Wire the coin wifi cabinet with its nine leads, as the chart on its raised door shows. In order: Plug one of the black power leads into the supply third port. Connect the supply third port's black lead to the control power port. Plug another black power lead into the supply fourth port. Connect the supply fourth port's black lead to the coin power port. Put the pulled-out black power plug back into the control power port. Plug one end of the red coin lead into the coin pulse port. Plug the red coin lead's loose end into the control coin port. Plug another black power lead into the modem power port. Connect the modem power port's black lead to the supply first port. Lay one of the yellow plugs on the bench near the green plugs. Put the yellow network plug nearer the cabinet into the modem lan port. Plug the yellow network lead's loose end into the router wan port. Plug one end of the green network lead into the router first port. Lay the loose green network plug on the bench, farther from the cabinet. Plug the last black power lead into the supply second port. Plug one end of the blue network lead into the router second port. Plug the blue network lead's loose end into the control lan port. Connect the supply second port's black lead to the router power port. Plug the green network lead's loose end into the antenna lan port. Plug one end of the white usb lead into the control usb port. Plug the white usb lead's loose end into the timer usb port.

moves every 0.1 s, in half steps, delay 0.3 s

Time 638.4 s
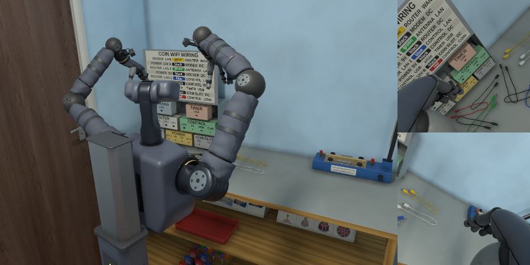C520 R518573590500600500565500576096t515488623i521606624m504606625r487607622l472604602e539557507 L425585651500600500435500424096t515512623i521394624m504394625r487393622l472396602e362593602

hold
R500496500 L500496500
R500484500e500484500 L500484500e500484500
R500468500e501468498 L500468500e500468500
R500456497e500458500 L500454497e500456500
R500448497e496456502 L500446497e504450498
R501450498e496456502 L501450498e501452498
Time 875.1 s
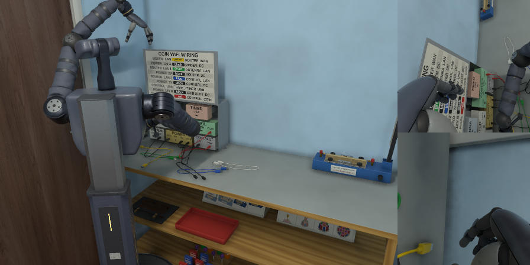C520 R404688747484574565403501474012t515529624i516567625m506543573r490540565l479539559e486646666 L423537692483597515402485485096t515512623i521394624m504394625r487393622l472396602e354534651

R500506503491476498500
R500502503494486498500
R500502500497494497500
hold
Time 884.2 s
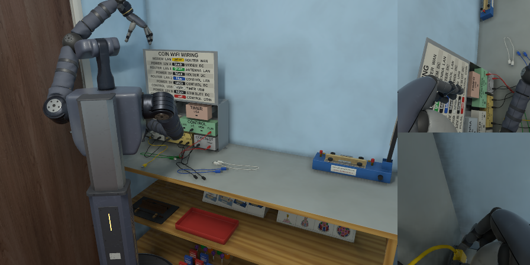C520 R414699771534571561413499549004t516533624i516559625m506545563r490543556l478542551e464652667 L422537692483597515402485485096t515512623i521394624m504394625r487393622l472396602e354533651

R496494505t500524490i504476489
R503496503t499526489i505473487
R503500503
R502502504
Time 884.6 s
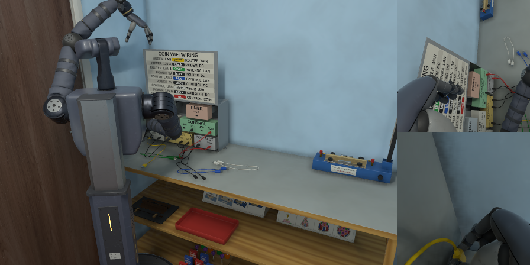C520 R412699773534571561413500549003t519534624i517558625m506545563r490543556l478542551e462651668 L422537692483597515402485485096t515512623i521394624m504394625r487393622l472396602e354533651

hold
R502500504
hold
hold
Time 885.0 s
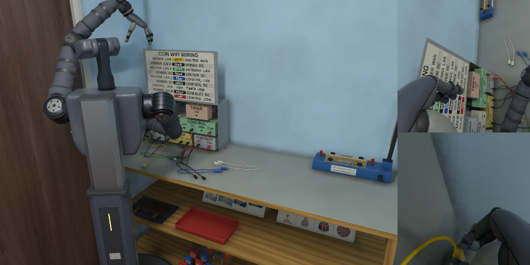C520 R413699773534571561413499549002t519534624i517559626m506545563r490543556l478542551e462651668 L422537692483597515402485485096t515512623i521394624m504394625r487393622l472396602e354533651

R511500509t499531486i506467483
R521500513t499532485i506466481
R524502515
R524502515
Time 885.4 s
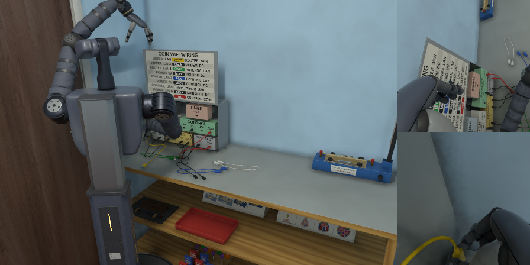C520 R413699773534571561413499549002t519534624i517559625m506545563r490543556l478542551e462651669 L422537692483597515402485485096t515512623i521394624m504394625r487393622l472396602e354533651

R522500517t498531485
R521502518
R520504517 L506502505
R522502514
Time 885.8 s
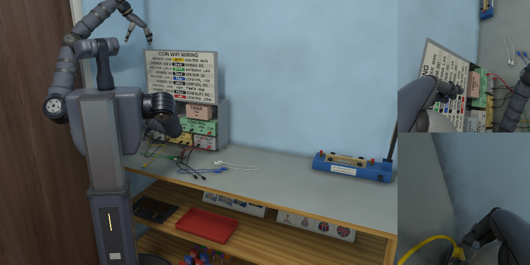C520 R414698774533572562412499548002t519535623i516559626m506545563r490543556l478542551e463650669 L422537691483597515402486485096t515512623i521394624m504394625r487393622l472396602e354533651

R522502517t501532484
R517502517 L503502505
R509502508 L503502505
R502502501
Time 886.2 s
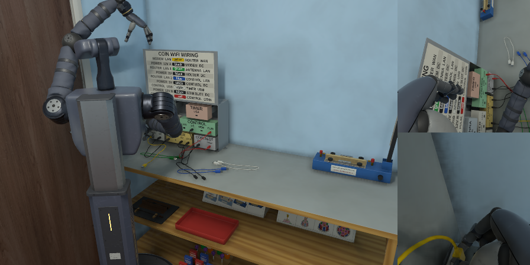C520 R415698775533572562412499548002t519535623i516559625m506545563r490543556l478542551e463650670 L422537691483597515402486485096t515512623i521394624m504394625r487393622l472396602e354534651

R500502500
hold
hold
Rt501525489i505473487
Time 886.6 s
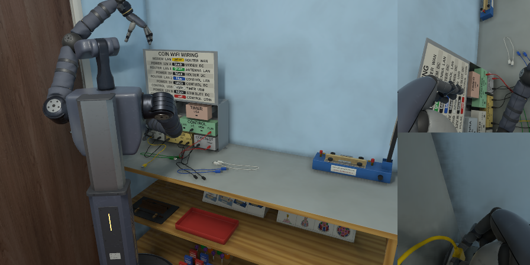C520 R414699775534571561413499549002t518535623i516559625m506545563r490543556l478542551e463650669 L422537692483597515402485485096t515512623i521394624m504394625r487393622l472396602e354533652

Rt500509497i501490497
Rt500499500i500501500
Rt500498500i500502500
Rt500497500i500503500
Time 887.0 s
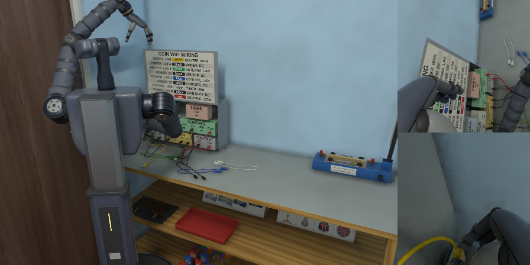C520 R414699775534571562413499549003t518534624i516559625m506545563r490543556l478542551e463650669 L422537692483597515402485485096t515512623i521394624m504394625r487393622l472396602e354533651

Rt500497500i500504500
Rt499494500i500507499m500499505r500500503l500498504
Rt498495501i499506500m500499504r500499503l500499503
Ri499503500m500499508r500498507l501498506
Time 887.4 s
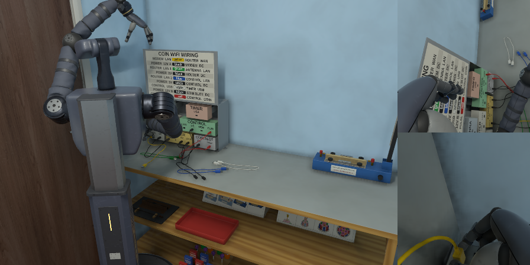C520 R415699775534571561413499549008t518531624i516563626m506545563r490543556l478542551e463650669 L422537692483597515402485485096t515512623i521394624m504394625r487393622l472396602e354533651

Rt498499500r500499503l500500503
Rm500501504l500500503
R495494493t499500500m500500502r500500502l500500502
R492486485501498498500m500500502
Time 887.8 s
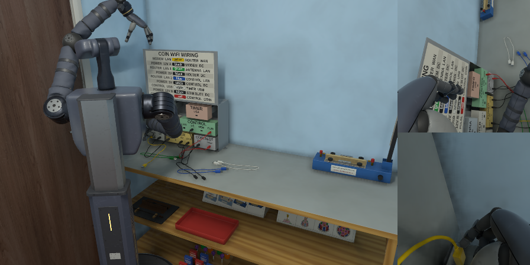C520 R415699775534571561413499549015t516526624i515568625m506543570r490541562l478540556e463650669 L422537692483597515402485485096t515512623i521394624m504394625r487393622l472396602e354533651

R490478475508492497500m500500502
R488474468515486498500m500500502r500500502l501500501
R489474467521478497500r500500502
R491476468525474495500
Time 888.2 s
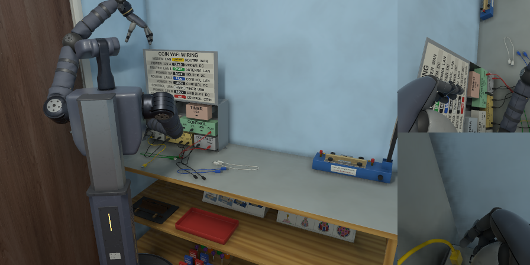C520 R413696772533569564412499547015t515526624i515568625m507543573r490541563l478540558e465652668 L422537692483597515402485485096t515512623i521394624m504394625r487393622l472396602e354533651

R492480469528472495500r500499501l500499501
R492480472528472495500
R495480472528472495500
R497480470528472495500
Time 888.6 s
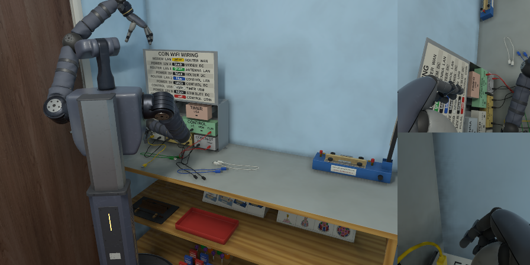C520 R410690766522555580405495530015t515526624i515568625m507543574r490541565l479540559e475656662 L422537692483597515402485485096t515512623i521394624m504394625r487393622l472396602e354533651

R498482469528472495500
R498480472527472494500
R501480472524470494500
R501478472524468494500
